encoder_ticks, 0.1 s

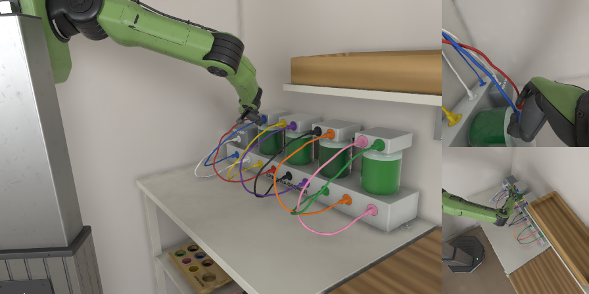R joints -25 70 78 7 25, 462 -602 228, 50 -49 -72, 83 52 21, 9, tips 18 30 107, 18 64 108, 6 44 73, -10 40 66. Torso joints 930. Base. Camera -807 -495 508, 96 3 -28, 1 -100 -6
1766,2848,2938,2127,2327,9,18,30,107,18,64,108,6,44,73,-10,40,66,930,0,0,2048

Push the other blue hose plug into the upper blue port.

1765,2847,2940,2124,2329,7,18,33,107,18,62,108,6,44,74,-10,41,66,930,0,0,2048
